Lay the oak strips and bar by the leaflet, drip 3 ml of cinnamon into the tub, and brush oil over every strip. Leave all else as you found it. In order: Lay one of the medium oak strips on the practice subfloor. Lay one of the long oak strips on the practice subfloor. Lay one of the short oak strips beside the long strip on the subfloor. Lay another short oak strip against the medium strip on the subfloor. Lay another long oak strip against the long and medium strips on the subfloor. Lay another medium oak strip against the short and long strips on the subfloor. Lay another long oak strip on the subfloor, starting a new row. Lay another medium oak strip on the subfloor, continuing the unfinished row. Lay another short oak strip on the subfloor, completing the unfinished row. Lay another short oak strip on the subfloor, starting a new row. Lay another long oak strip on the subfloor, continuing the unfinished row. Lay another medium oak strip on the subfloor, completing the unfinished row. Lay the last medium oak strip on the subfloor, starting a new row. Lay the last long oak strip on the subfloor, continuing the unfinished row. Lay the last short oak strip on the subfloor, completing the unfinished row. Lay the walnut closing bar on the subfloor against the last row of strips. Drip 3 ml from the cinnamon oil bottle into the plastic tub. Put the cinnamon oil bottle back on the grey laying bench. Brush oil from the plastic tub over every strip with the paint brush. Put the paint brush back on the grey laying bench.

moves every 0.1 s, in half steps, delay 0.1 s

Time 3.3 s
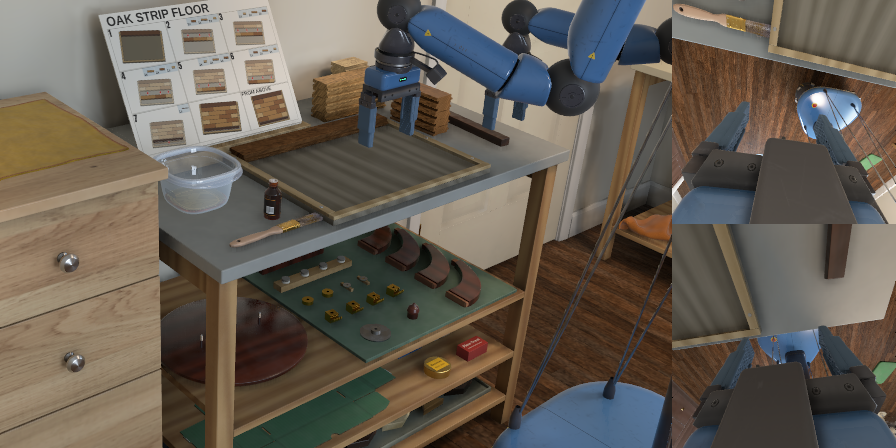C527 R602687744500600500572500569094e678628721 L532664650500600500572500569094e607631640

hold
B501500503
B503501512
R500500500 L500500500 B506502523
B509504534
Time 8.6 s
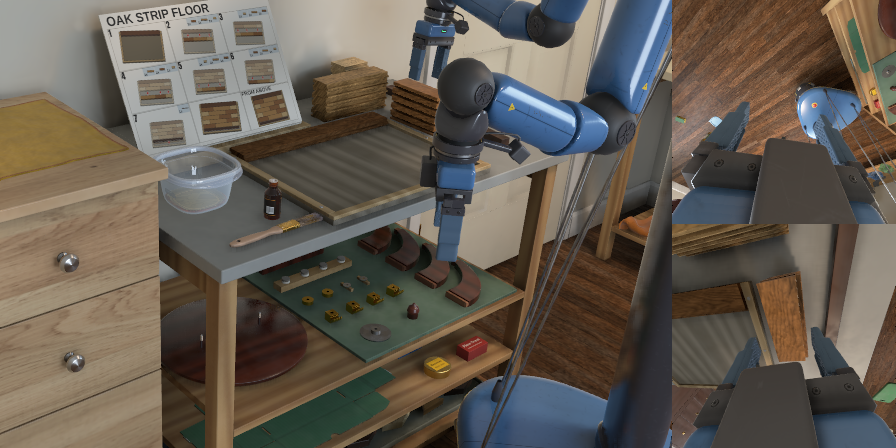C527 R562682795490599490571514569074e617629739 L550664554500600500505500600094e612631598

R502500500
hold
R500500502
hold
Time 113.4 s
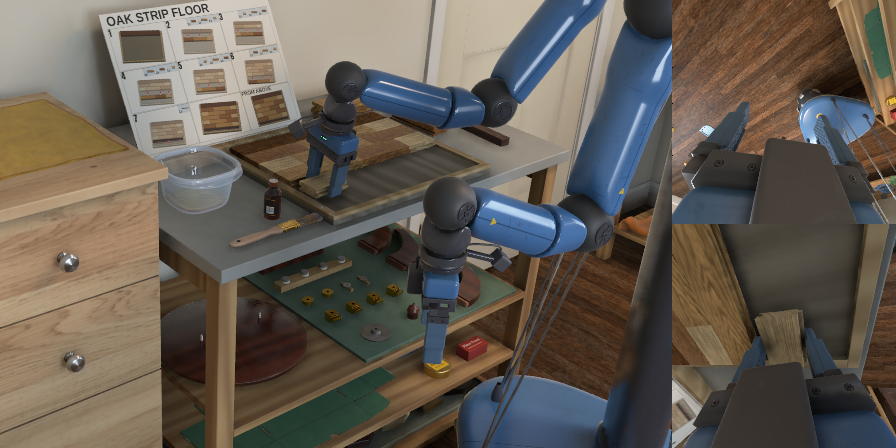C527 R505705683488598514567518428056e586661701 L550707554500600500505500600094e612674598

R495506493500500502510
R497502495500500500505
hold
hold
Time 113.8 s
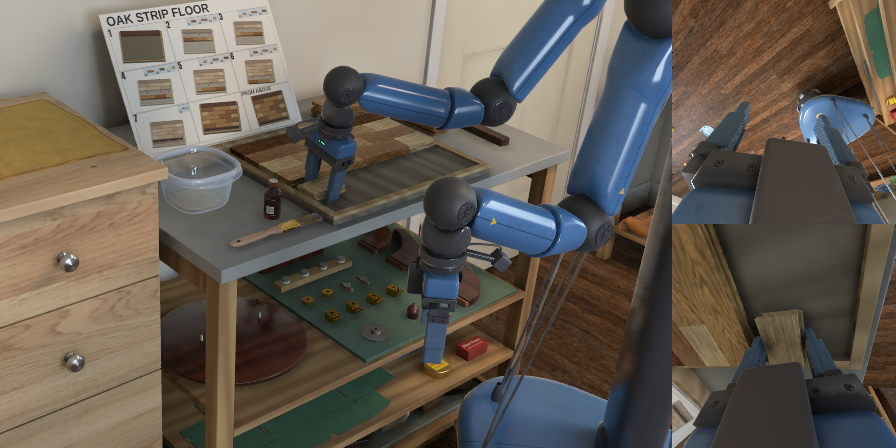C527 R504706682488598514567519428056e586661701 L550707554500600500505500600094e612674598

hold
hold
R500500500502500502500
R502494502507500507500
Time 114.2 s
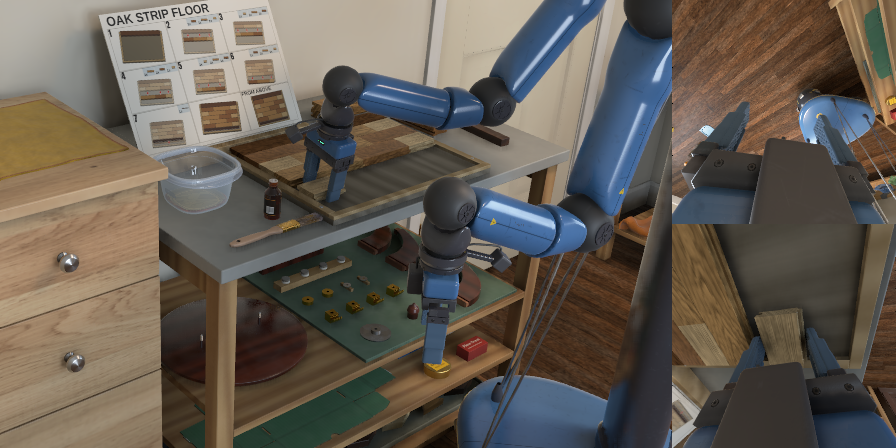C527 R504706682488598514567519428061e586660700 L550707554500600500505500600094e612674598

R501488506512500512500
R494490511509500509500
R490498515
R487500516
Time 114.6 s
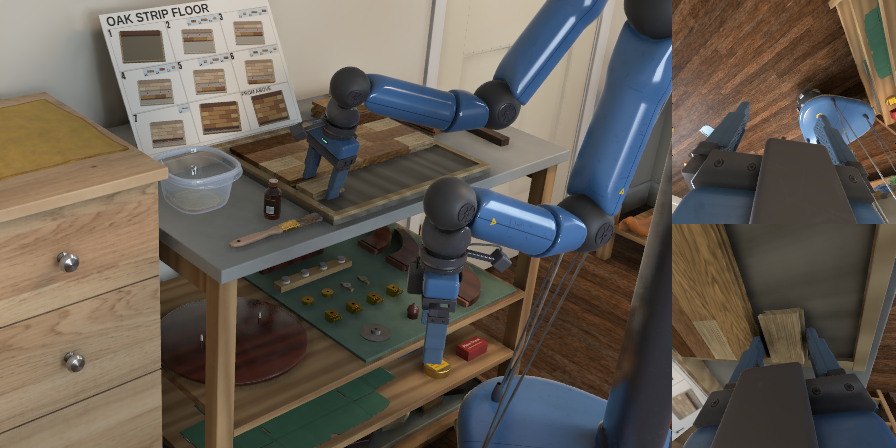C527 R504705683482596520565527429061e588662700 L550707554500600500505500600094e612674598

R488500514
R488500512
R490498511
R495498507
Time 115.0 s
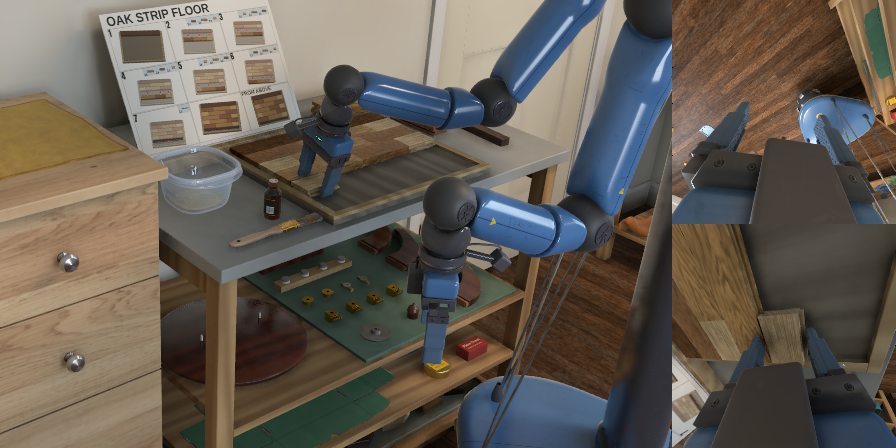C527 R501705686482596520565527429061e586661701 L550707554500600500505500600094e612674598

R497498504
hold
hold
R503500496
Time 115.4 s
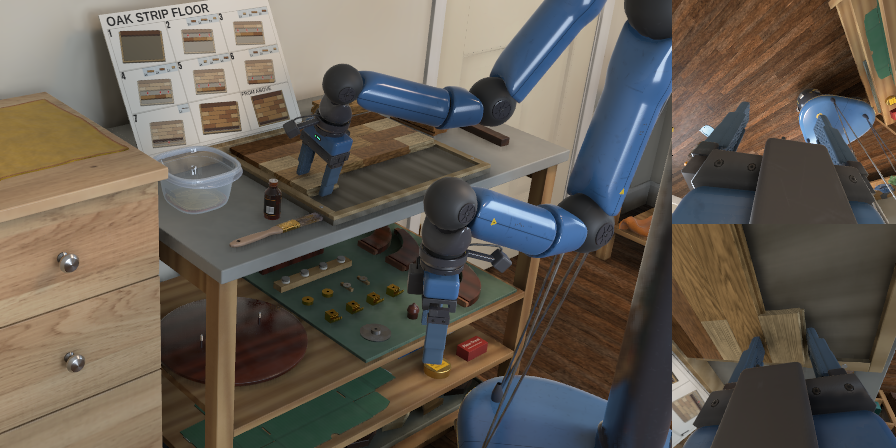C527 R501705687482596520565527429062e586661701 L550707554500600500505500600094e612674598

R507498491
R509492491
R507482495502500500512
R505464507
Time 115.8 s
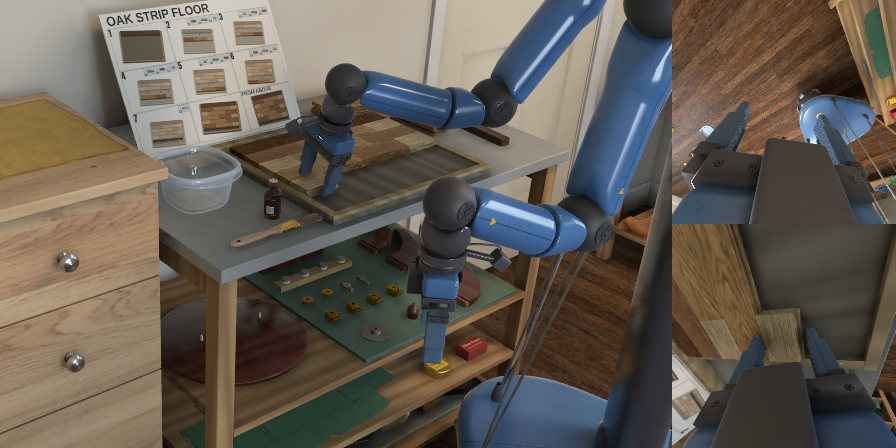C527 R502704685482596520565527429061e587661701 L550707554500600500505500600094e612674598

R504450525500500500500
R507464560498500498500
R512486591496500497500
R515498603496500497500
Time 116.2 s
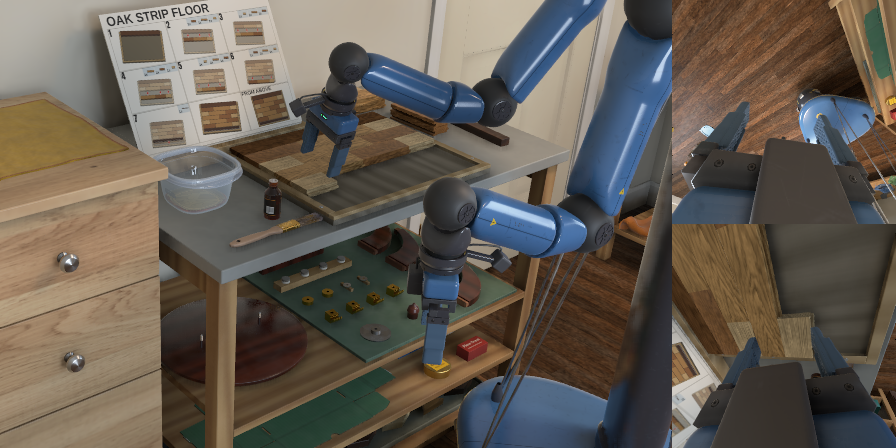C527 R503696694482596520566526429073e587662703 L550707554500600500505500600094e612674598

R514498605498500498500
R515498603498500498500
R513498601498500498500
R513498603498502498500
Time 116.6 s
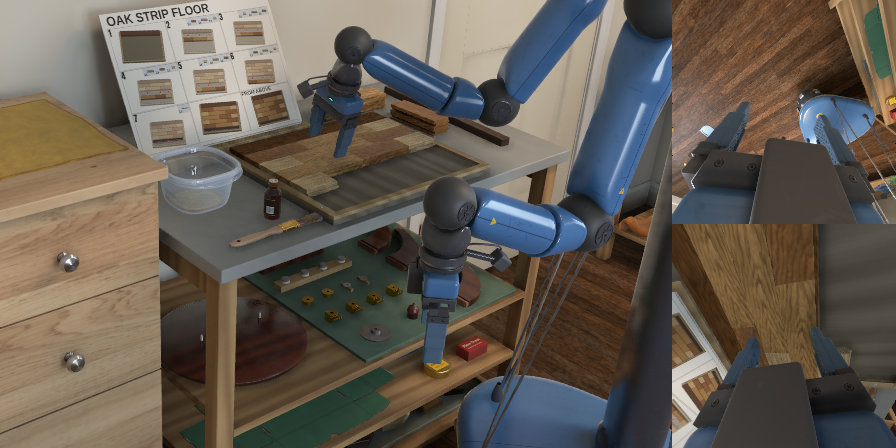C527 R506695718484597517566524429073e590665713 L550707554500600500505500600094e612674598

R513498603498502498500
R515498603499500496500
R515498603
R513498603498500498500
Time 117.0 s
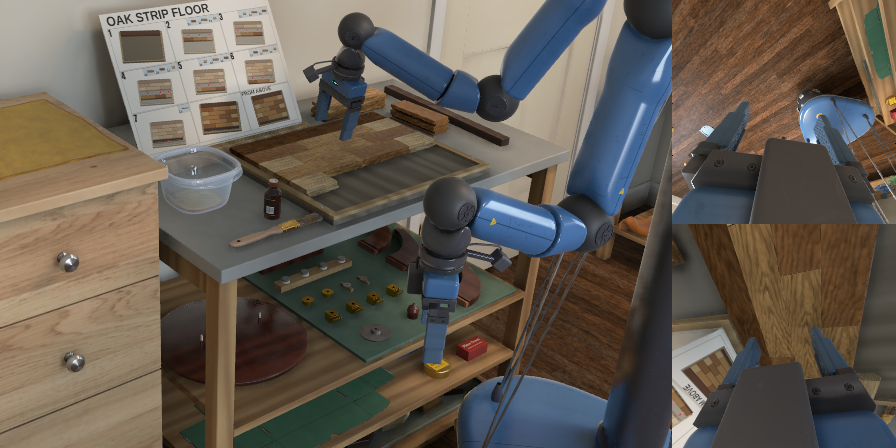C527 R509695741486598515566521428073e592666722 L550707554500600500505500600094e612674598

R513498603
R513498603498500498500
R515498603498502498500
R515498603498502498500
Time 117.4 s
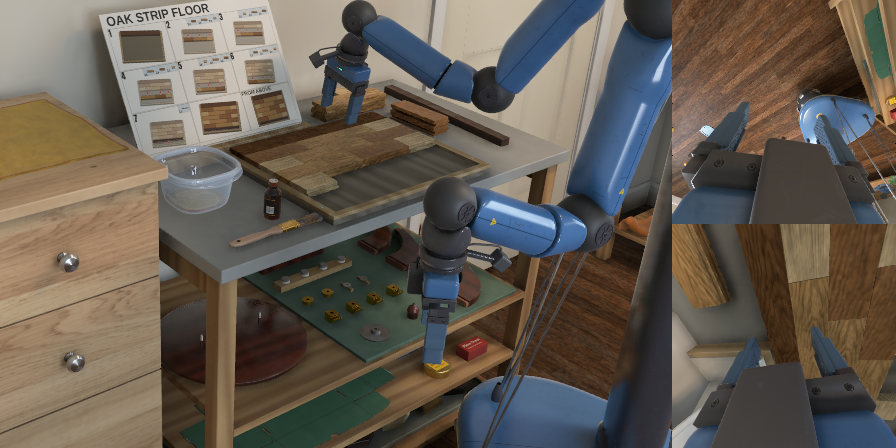C527 R512695764488598514567518428073e591664731 L550707554500600500505500600094e612674598

R513498603498500498500
R513498603498500498500
R513498603
R513498603498500498500
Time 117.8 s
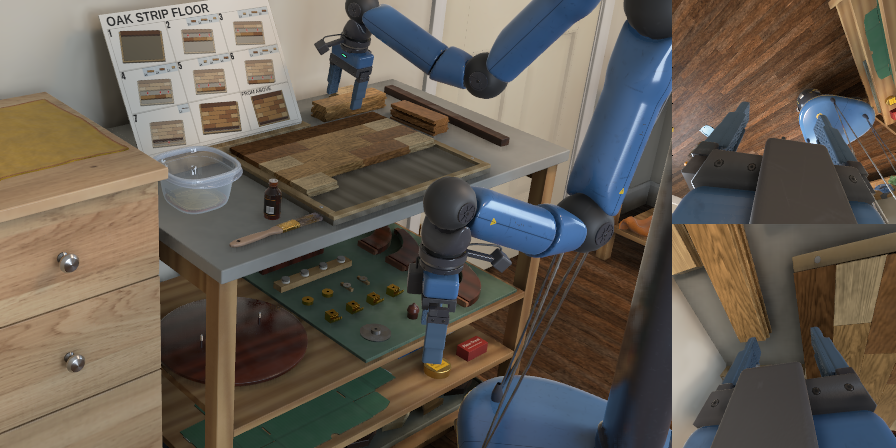C527 R514695787490599512567516427073e588660742 L550707554500600500505500600094e612674598

R513498597
R512500579
R508504554500500500500
R504502529
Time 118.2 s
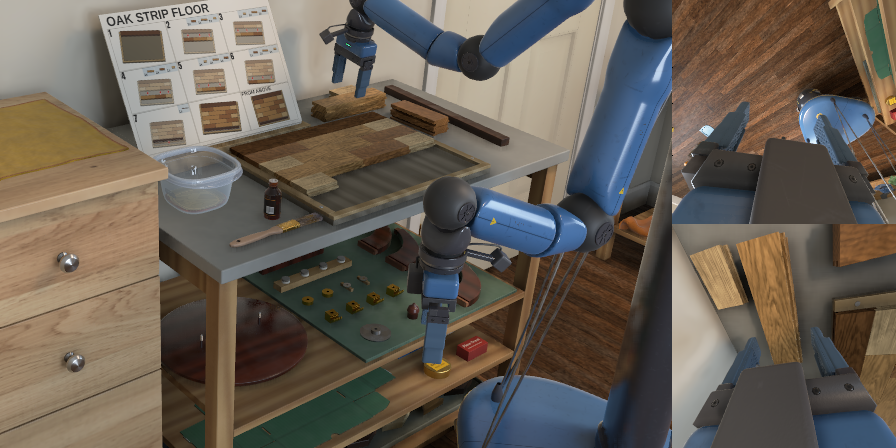C527 R517695806491599511567514427073e586654753 L550707554500600500505500600094e612674598

R500500512
R500500502
hold
hold
R500522500
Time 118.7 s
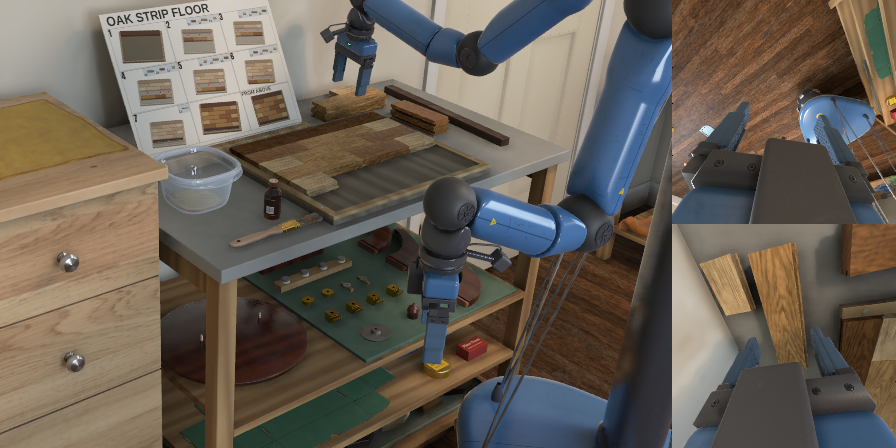C527 R517695809491599511567514427073e585652755 L550707554500600500505500600094e612674598

R500544502500498500491
R500546500
R500534500
R500520500
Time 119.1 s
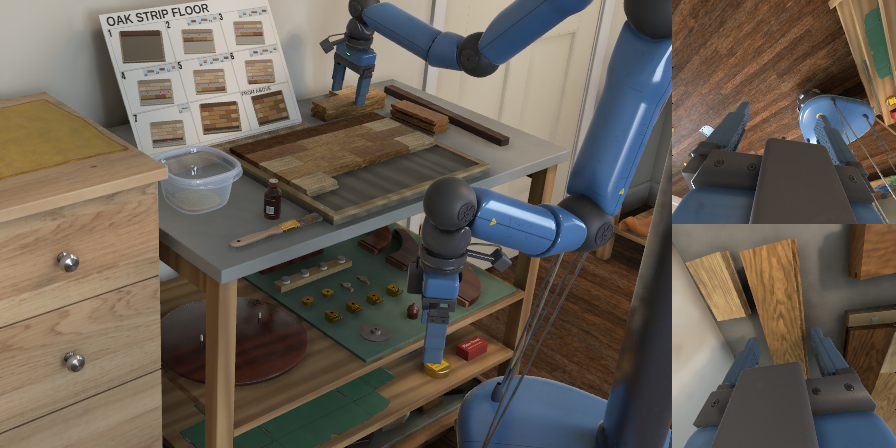C527 R517703809491599510567514428073e586653755 L550707554500600500505500600094e612674598

hold
hold
hold
hold
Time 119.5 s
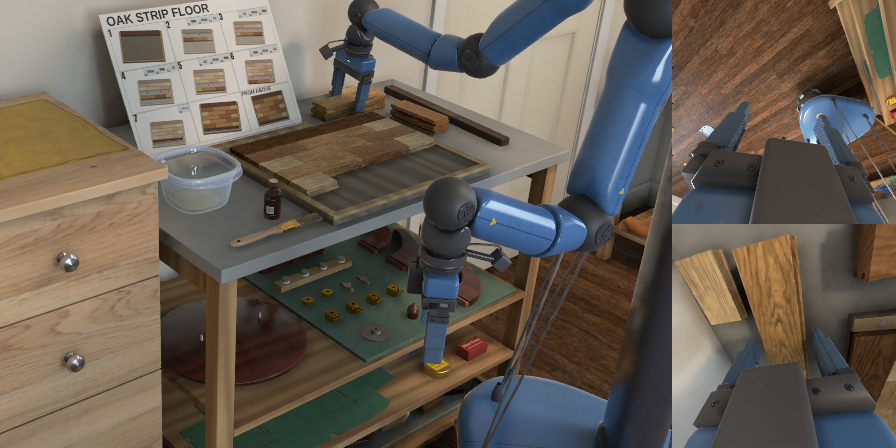C527 R517705809491599511567514428073e586653755 L550707554500600500505500600094e612674598

R500500500498500500460
R500498500500500500460
R500498500500500500490
R500498498500500500490
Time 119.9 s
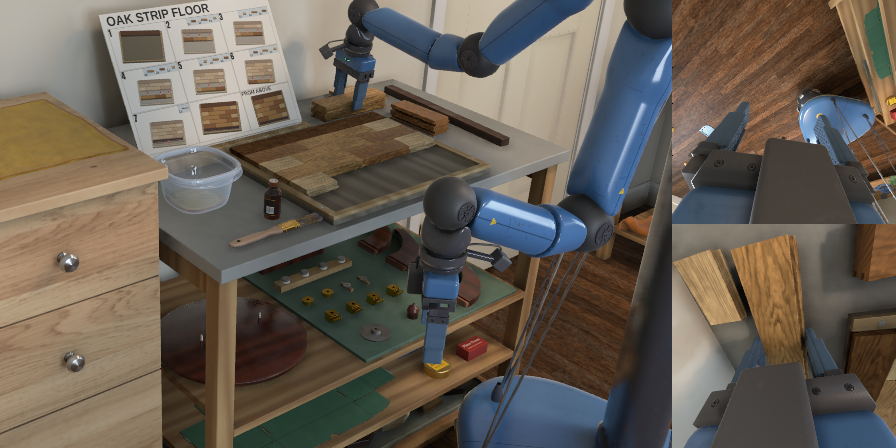C527 R517705809491599510567514427057e586653755 L550707554500600500505500600094e612674598

R500498500500500500490
hold
hold
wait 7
R503476482
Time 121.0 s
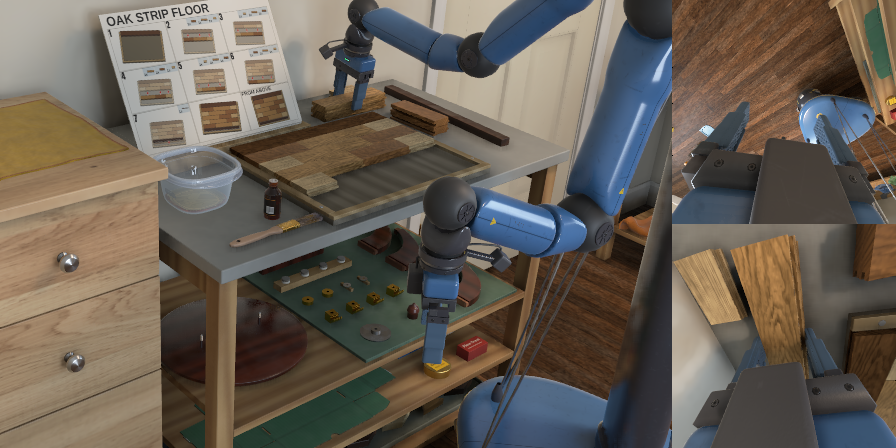C527 R517705809491599510567514427057e586653755 L550707554500600500505500600094e612674598

R506460460
R511470429
R515488403
R514494393
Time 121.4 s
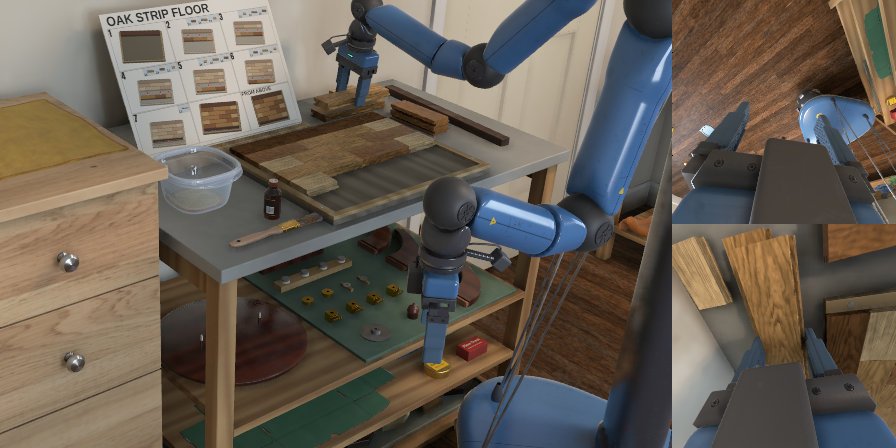C527 R519699798490599510567514428057e588657750 L550707554500600500505500600094e612674598

R514496393
R515498391
R517498391
R516496393
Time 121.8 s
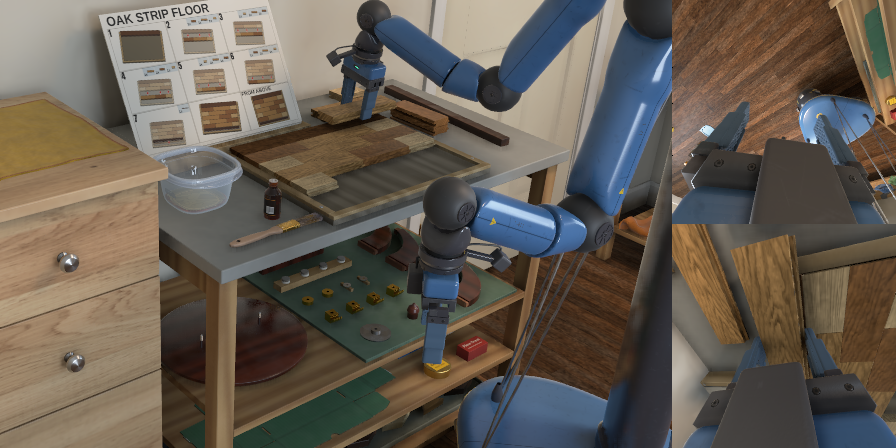C527 R522699774490599511567514428057e595665737 L550707554500600500505500600094e612674598

R514496393
R515498391
R515498391
R514498393500500502500
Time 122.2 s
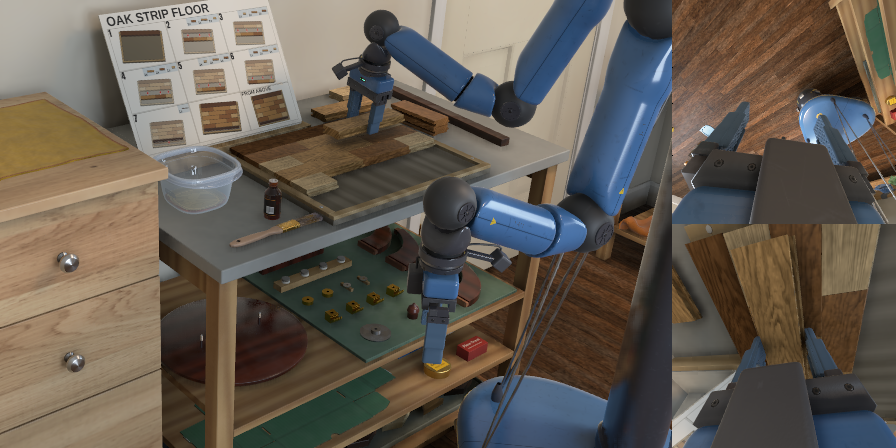C527 R525698750491599511567514428057e602670727 L550707554500600500505500600094e612674598

R512498393499500504500
R513498391499500504500
R515498391499500504500
R514498393497500506500
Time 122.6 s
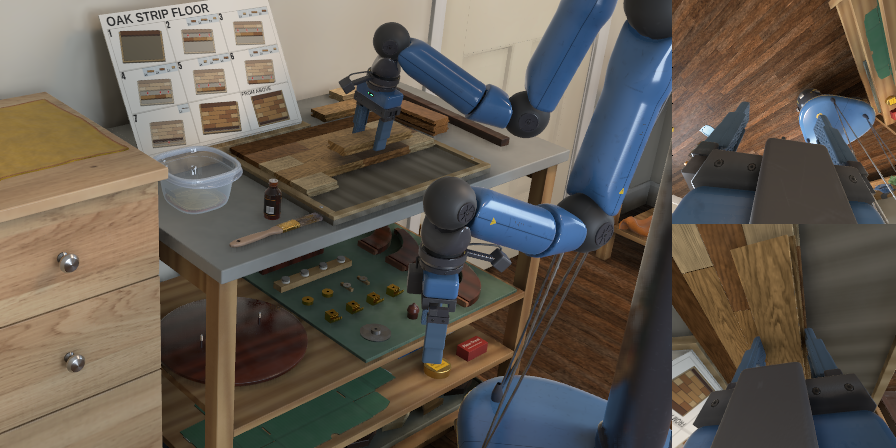C527 R529698726488599511567516428057e608672719 L550707554500600500505500600094e612674598

R512500397
R510510421498500498500
R508518451499500494500
R504514474
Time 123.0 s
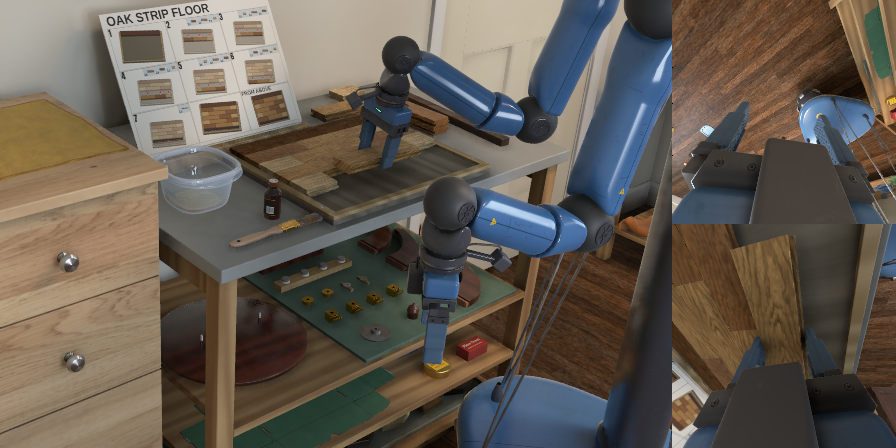C527 R531699707487599510567516427057e611673714 L550707554500600500505500600094e612674598

R502506490
hold
R500498498
hold
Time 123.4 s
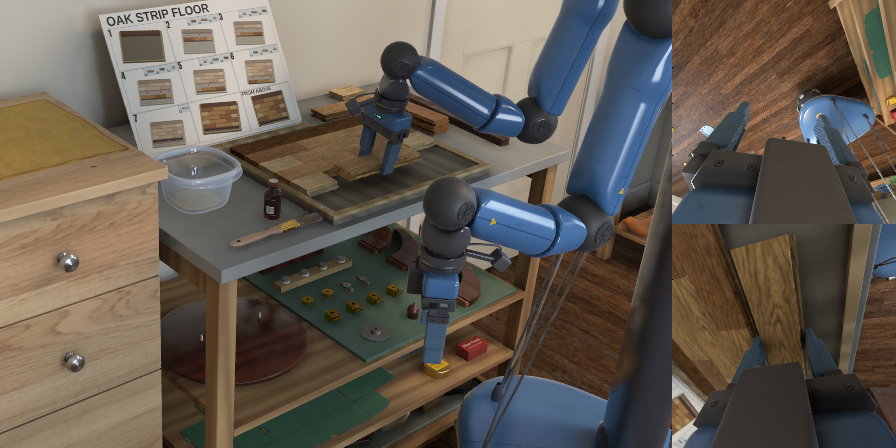C527 R532701705488599510567515427057e611673713 L550707554500600500505500600094e612674598

hold
R500500500
hold
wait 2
R498510500501500496500
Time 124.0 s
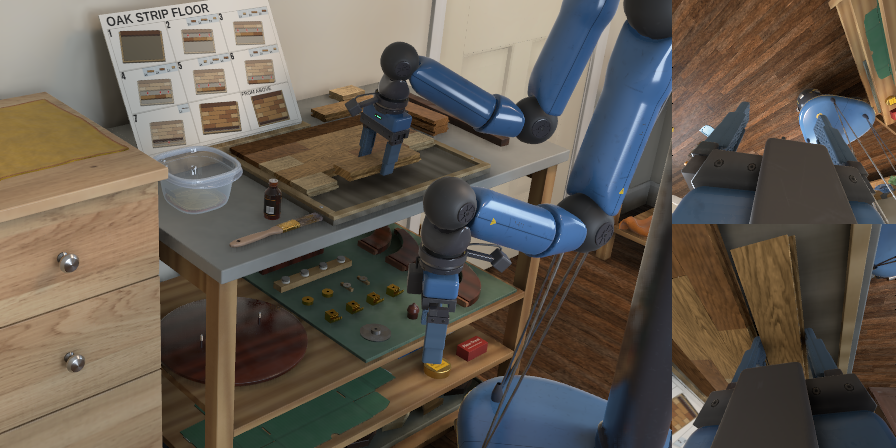C527 R532701705488599510567515427057e611673713 L550707554500600500505500600094e612674598

R496522499501498494500
R494524499
R496520497
R497512495
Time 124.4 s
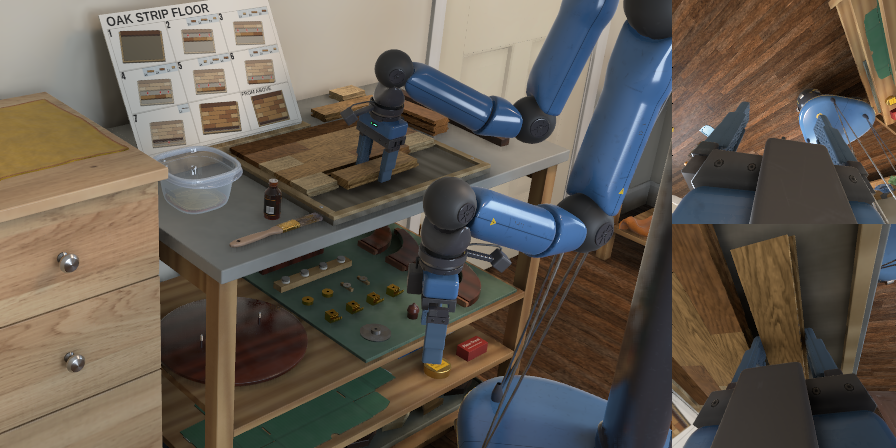C527 R531705704491599510568514428057e610673713 L550707554500600500505500600094e612674598

R495506493500500500510
R497502495500500500505
hold
hold
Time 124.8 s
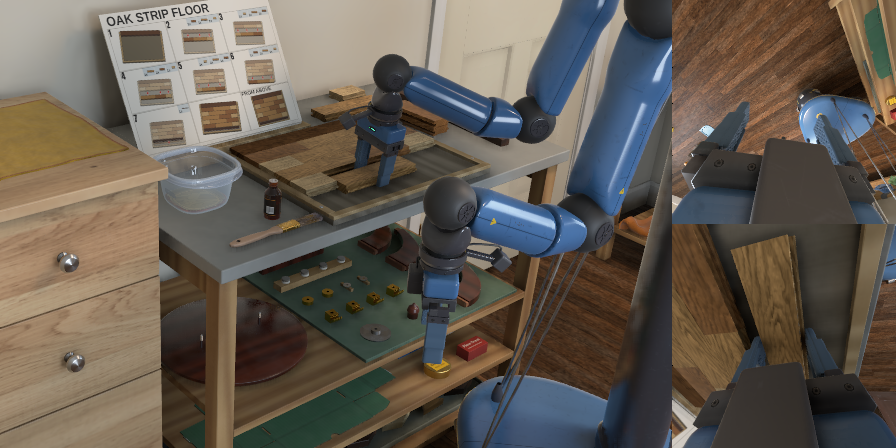C527 R530707704491599510568514428062e610673713 L550707554500600500505500600094e612674598

R500498500502500502500
R500492502513502510500
R497486506520502517500
R495488509514500514500
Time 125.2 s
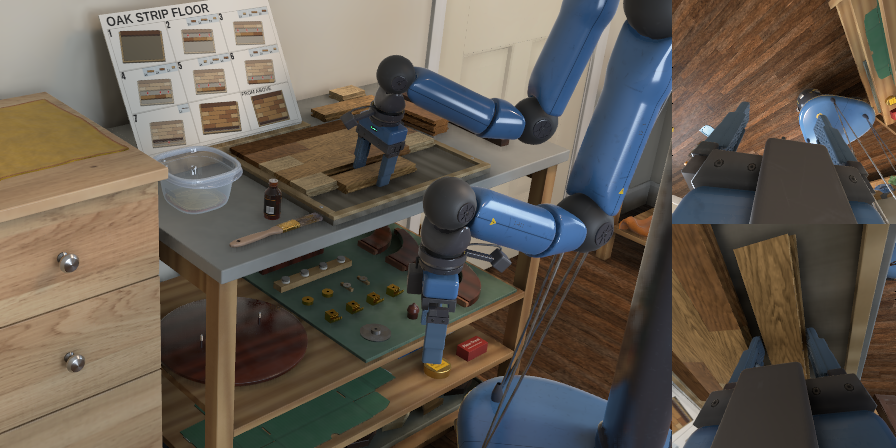C527 R529706704486598516567522428062e611673713 L550707554500600500505500600094e612674598

R490494515
R485500518
R483500520
R483500518
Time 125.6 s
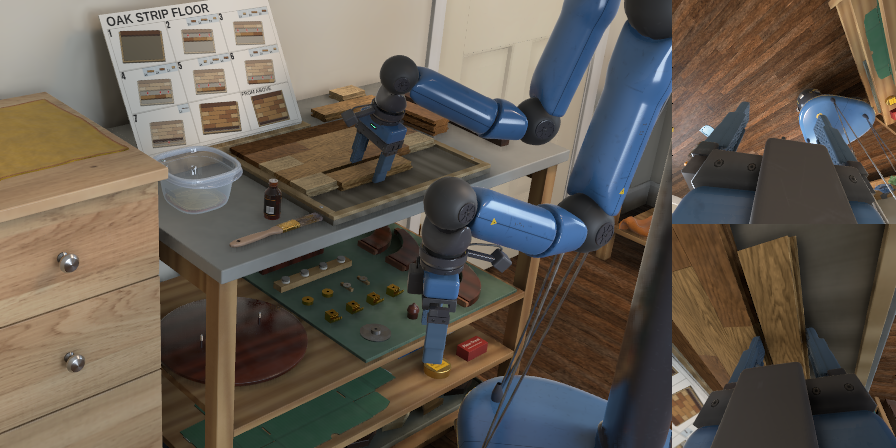C527 R527705707482596520566527430062e612673713 L550707554500600500505500600094e612674598

R488500512
R495500507
hold
hold
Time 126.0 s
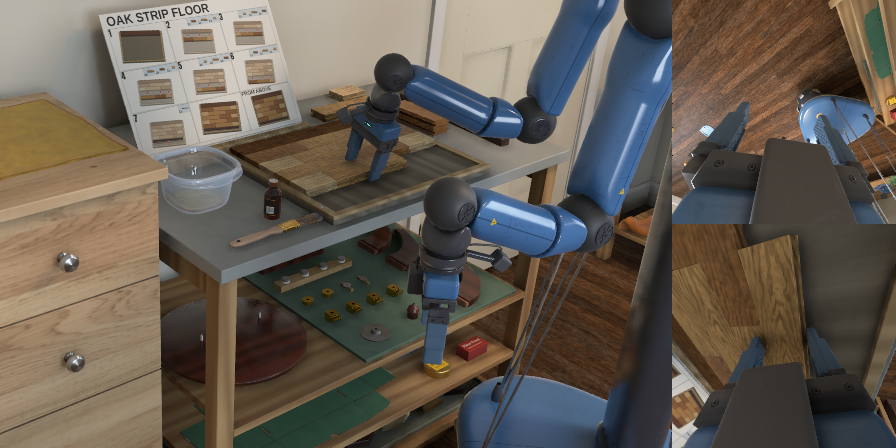C527 R525705709482596520566527429063e610673713 L550707554500600500505500600094e612674598

hold
R503498496
R507498491
R509492491
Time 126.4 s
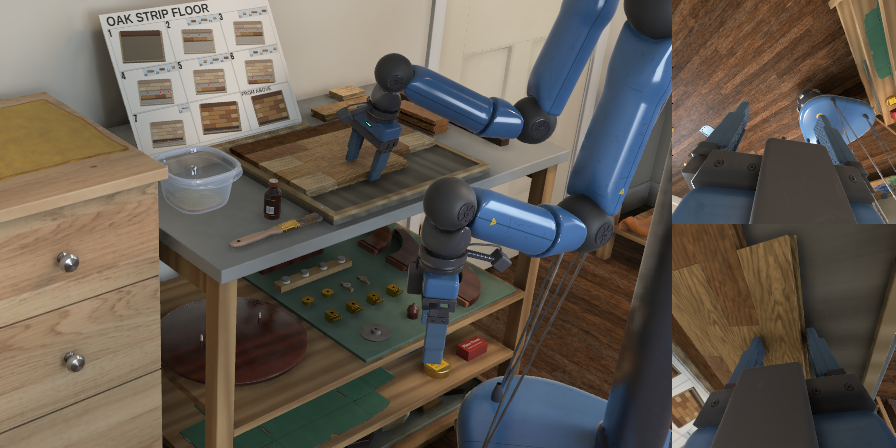C527 R525705708482596520565527429062e610673713 L550707554500600500505500600094e612674598

R507486495
R505484497
R502488498
R500494500
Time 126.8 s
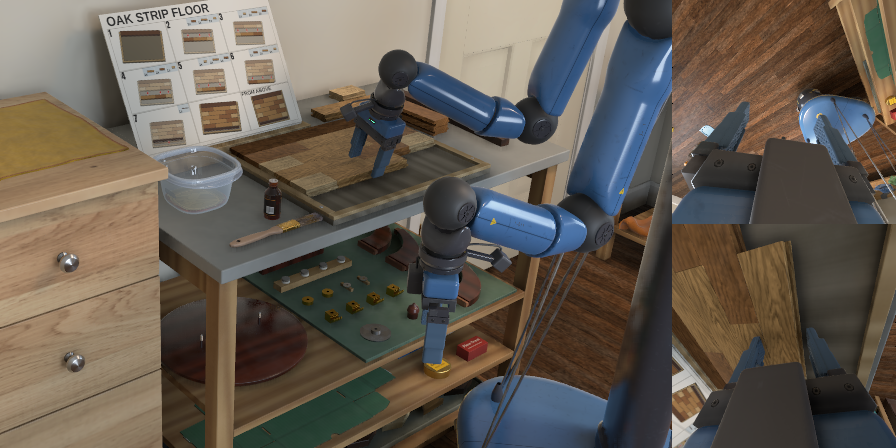C527 R527702707481596520565527429062e611673713 L550707554500600500505500600094e612674598

hold
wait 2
R500494500 L500494500
R500482500e498482500 L500482500e500482500
R500466500e500464500 L500466500e500464500
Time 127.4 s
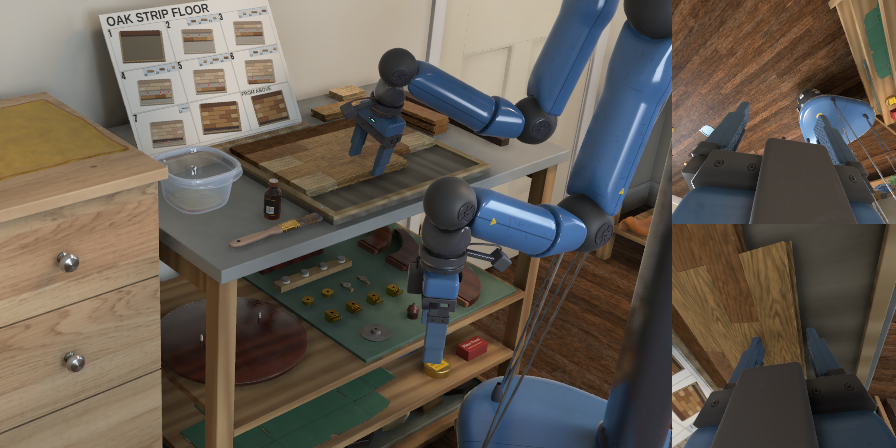C527 R527701707481596520565527430062e610673712 L550707554500600500505500600094e612674598

R500454500e498456500 L500454500e500456500
R502450500e496458499 L502450500e498458498
R502452500e498460500 L502452500e498460498
R500462500e500460500 L500462500e500460500
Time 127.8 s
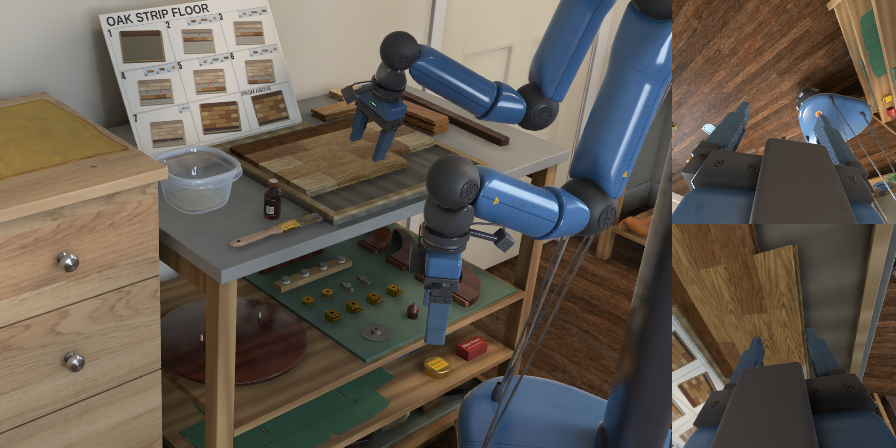C527 R527692707482596520565527429062e610664712 L550697554500600500505500600094e611665598

R498478500e504466501 L500478500e504466503
hold
hold
L500500500
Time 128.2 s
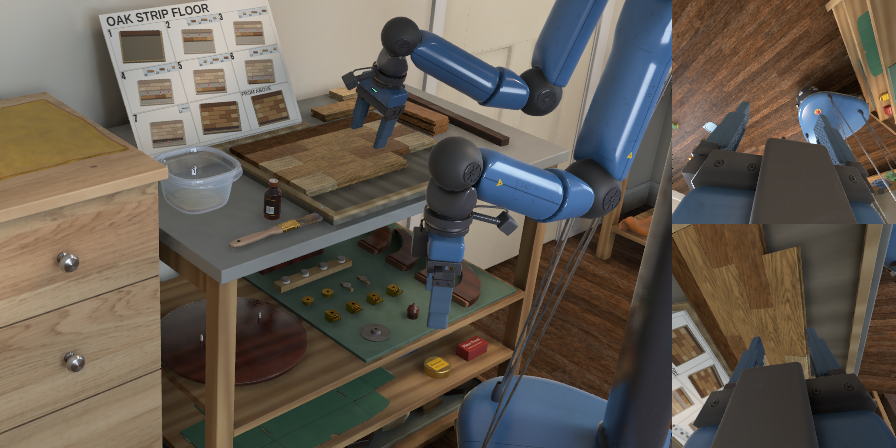C527 R526686707481596520565527430062e610658713 L550692554500600500505500600094e612658598

hold
hold
R506488513500494498512
R514480530501484496500
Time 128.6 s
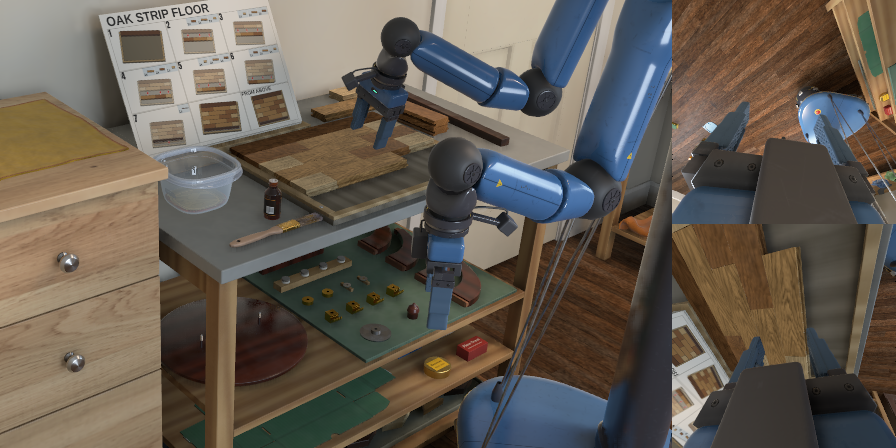C527 R527686708482596520566527430062e610658712 L550692554500600500505500600094e612659598

R524488556499470494500
R530500579499460492500
R535504590499456492500
R536506593501452492500
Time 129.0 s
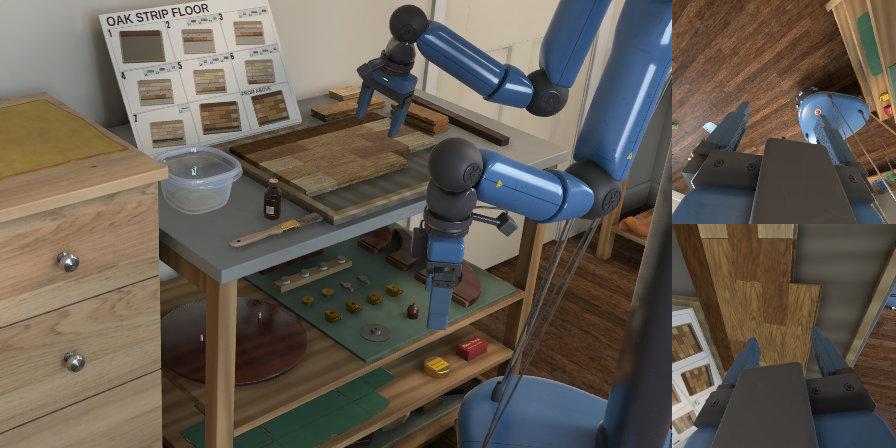C527 R532684722482597515583523448074e615659716 L550692554500600500505500600094e612659598

R536506593502452490500
R536506593500452490500
R538508593500452490500
R538510593502452490500
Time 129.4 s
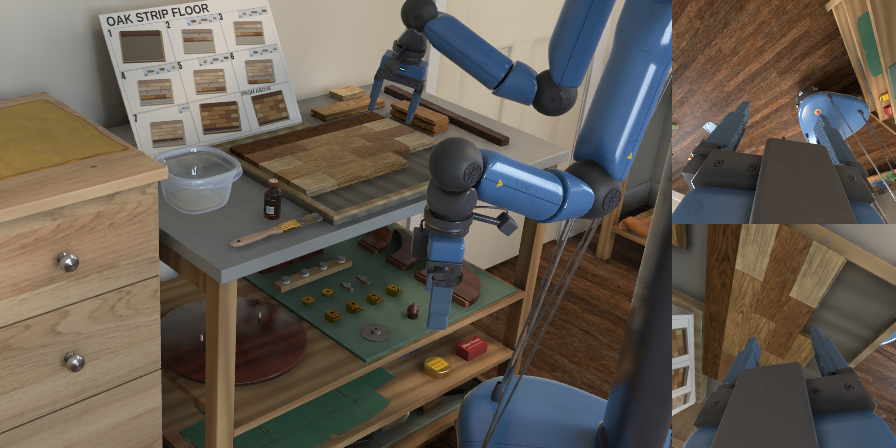C527 R540686742484598508597517482074e620660721 L550692554500600500505500600094e612659598

R536512593502452490500
R536512593502452490500
R538514593502452490500
R538514595502452490500
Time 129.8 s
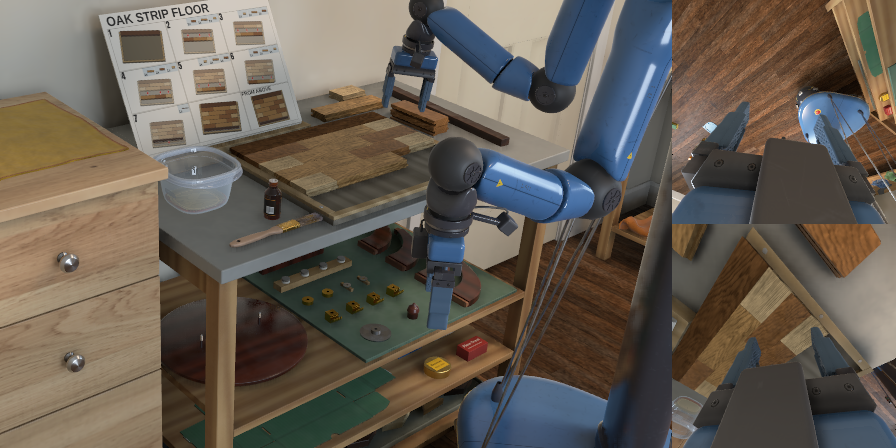C527 R548689763489599503598510519074e620660725 L550692554500600500505500600094e612659598

R536514595502452490500
R536516593502452490500
R535516588502454490500
R532514580502458490500
